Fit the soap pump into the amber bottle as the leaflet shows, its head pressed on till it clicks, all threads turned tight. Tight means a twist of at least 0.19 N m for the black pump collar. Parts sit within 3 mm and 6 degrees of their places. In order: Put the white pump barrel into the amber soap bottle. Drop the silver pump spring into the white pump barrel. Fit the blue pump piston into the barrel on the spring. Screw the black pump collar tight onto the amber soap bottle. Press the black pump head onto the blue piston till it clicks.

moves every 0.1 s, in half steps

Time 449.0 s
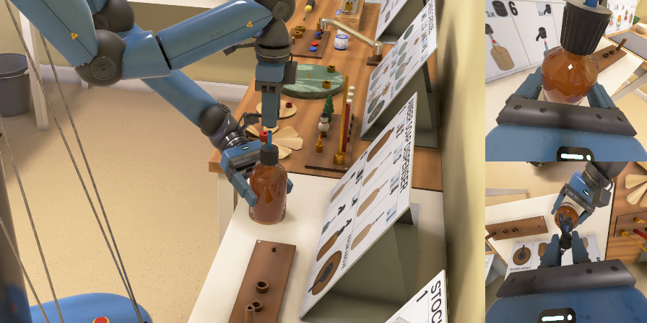C531 R517651545500600500520500598023e442610525 L519692542552534422417500444080e432620610

R499514502
R499516502
R500514500
R498516499
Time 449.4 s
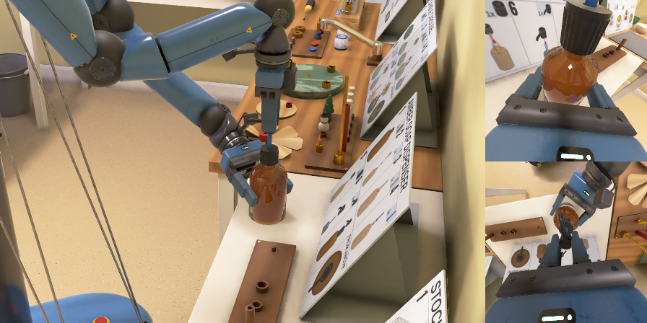C531 R517655546500600500520500598023e441610525 L519692542552534422417500444080e432620610

R498516499
R498518499
R496520499
R494522498
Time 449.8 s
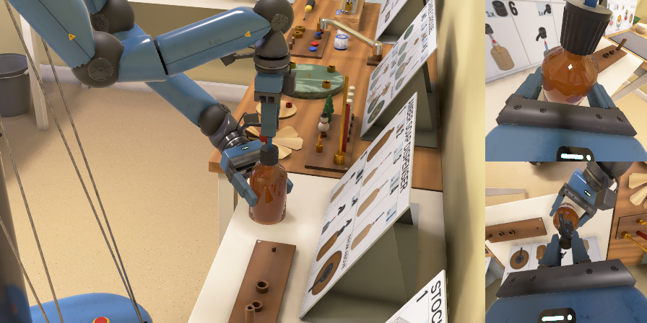C531 R516657546500600500520500598023e441611525 L519692542552534422417500444080e432620610

R494526498
R496520499
hold
hold
R498514499
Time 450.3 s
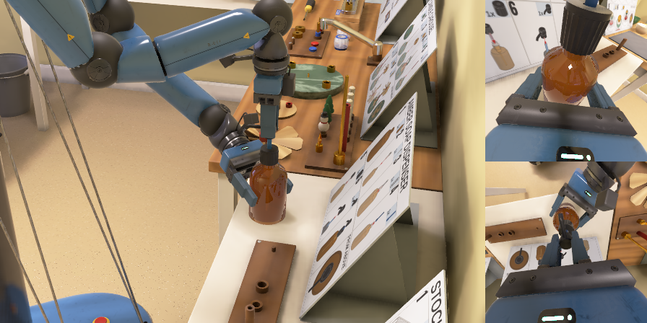C531 R516657546501600500520500598023e440611525 L519692542552534422417500444080e432620610

R498508499
R498500499
R500490500
R500484500
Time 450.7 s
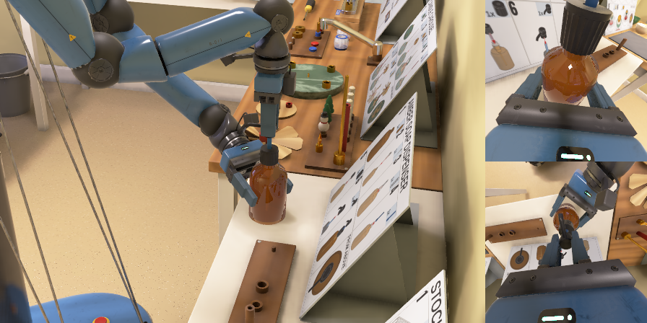C531 R516656546500600500520500598023e440611525 L519692542552534422417500444080e431621610

R502484501
R500490500
hold
hold
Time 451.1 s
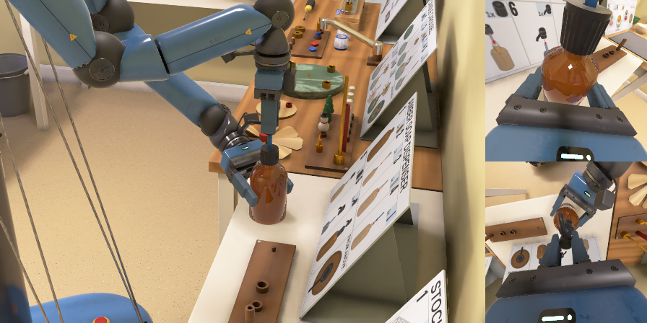C531 R516655546500600500520500598023e441611525 L519692542552534422417500444080e431620610

hold
R500500500
R500506500
R500510500
R500512500500500500537 L500500500500500500514
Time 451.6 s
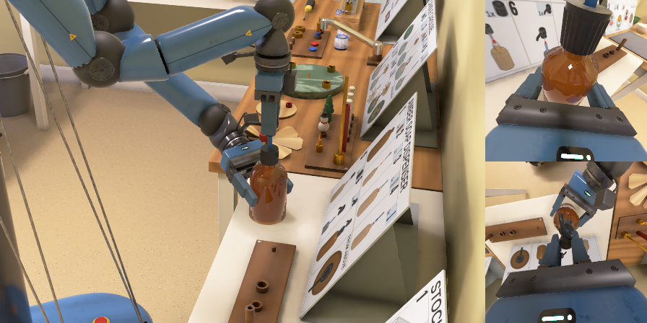C531 R517656546500600500520500598023e441611525 L519692542552534422417500444080e432620610

R500508500
hold
hold
hold
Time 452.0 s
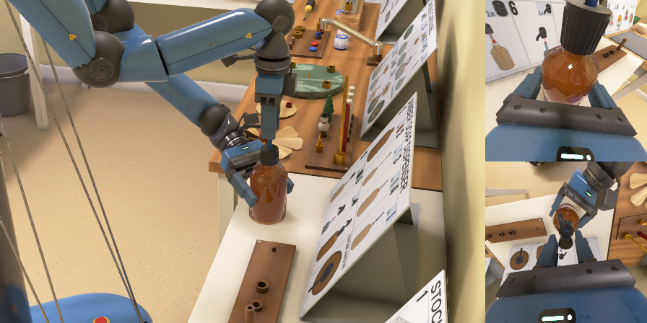C531 R517657546500600500520500598034e441611525 L519692542552534422417500444084e432620610

hold
hold
hold
L499498502
R500490500 L495496507
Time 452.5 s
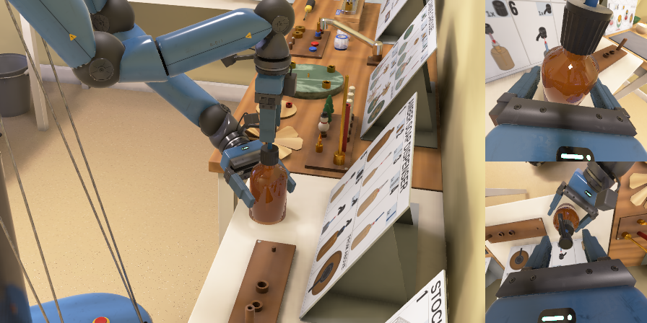C531 R517657546500600500520500598060e441611525 L519692542552534422417500444094e432620610

R500480500501500498534 L488492514
R500464500502500494500 L480486529
R499450502504500491500 L469480544
R503440503505500483500 L460474557
